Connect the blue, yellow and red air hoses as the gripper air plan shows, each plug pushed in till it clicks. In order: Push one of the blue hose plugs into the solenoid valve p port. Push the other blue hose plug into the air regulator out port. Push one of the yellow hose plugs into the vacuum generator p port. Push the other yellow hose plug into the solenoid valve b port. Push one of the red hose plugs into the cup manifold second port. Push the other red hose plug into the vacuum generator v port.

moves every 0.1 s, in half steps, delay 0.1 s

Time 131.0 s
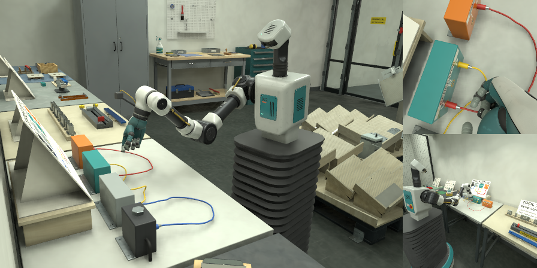C518 R432618556486568428463564567014t517526606i517568608m506543574r490540566l478538559e506614609

hold
hold
hold
hold
hold
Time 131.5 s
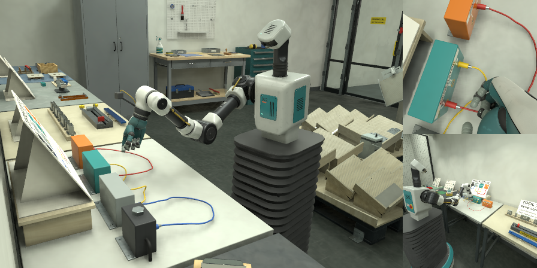C518 R432618556487568428463564567014t517526606i517568608m506543574r490540566l478538559e506614609

hold
hold
hold
hold
hold
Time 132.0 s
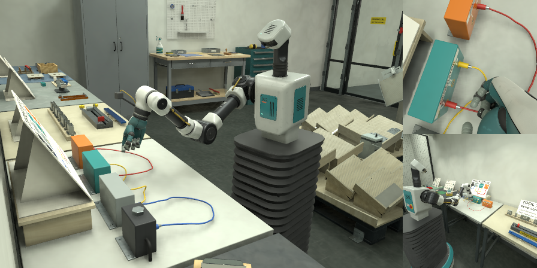C518 R432618556487568428463564567014t517526606i517568608m506543574r490540566l478538559e506614609

done
